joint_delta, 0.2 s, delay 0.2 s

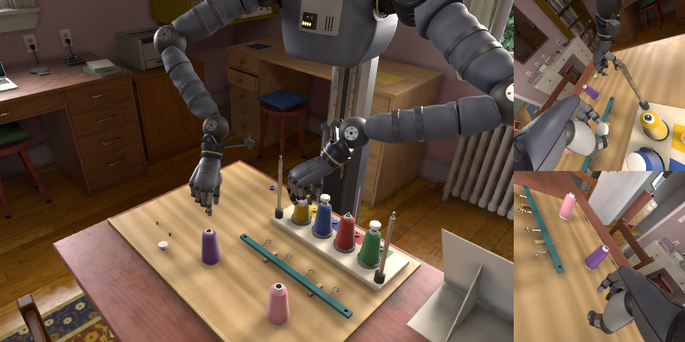R joints 60 35 -115 97 7 -41 86, 453 -99 84, -1 0 -100, 90 44 -1, 23, tips 15 20 124, 15 73 125, 6 43 74, -10 40 66, -21 39 59. L joints 37 58 -86 122 20 -39 38, 358 138 163, 0 0 -100, -69 72 -1, 10, tips 15 -30 124, 15 -65 125, 7 -45 63, -10 -42 56, -22 -42 51. Torso joints 875. Base. Camera 1048 582 746, -65 -56 -52, -65 76 -1

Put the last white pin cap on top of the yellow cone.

R541427472278605655467499t500500500i500500500m500500500r500500500l500500500 L453676487547470636493490t502486496i502513496m500500500r500500500l500500500 B500500500
